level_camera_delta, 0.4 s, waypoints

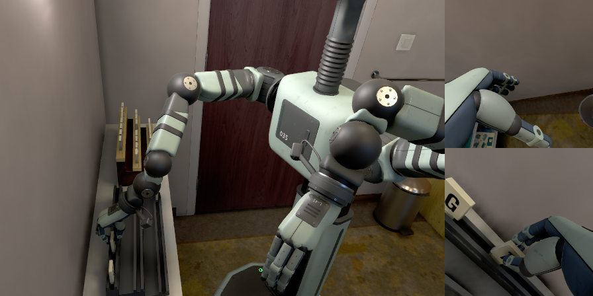R -229 761 659, 0 100 1, -98 0 -19, 9, tips 13 29 104, 20 49 106, 5 51 105, -8 34 56. L 142 429 356, 0 100 0, 67 0 74, 81, tips 13 10 103, 18 -89 104, 3 -89 105, -11 -90 102. Base. Camera 862, 5 55 83, 100 -10 0

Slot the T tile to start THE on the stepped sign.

R500492499500500500495t500500500i500498500m500493500r500500500 L499500500500500500500 B500500500
